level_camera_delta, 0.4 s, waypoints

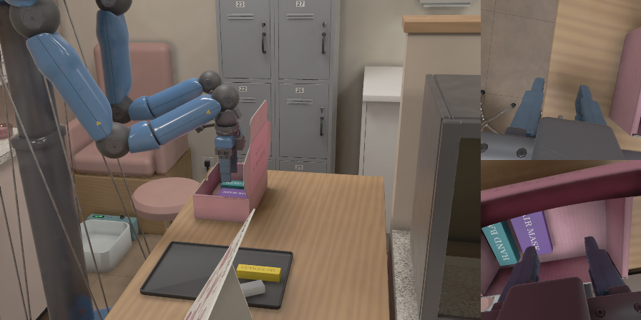R -53 621 1427, 0 100 0, -25 1 -97, 56. L -25 628 1697, 39 91 -10, -24 0 -97, 40. Base. Camera 730, -1 38 93, 100 3 0

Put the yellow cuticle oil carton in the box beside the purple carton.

R464500383500499496494 L500500500 B500500500
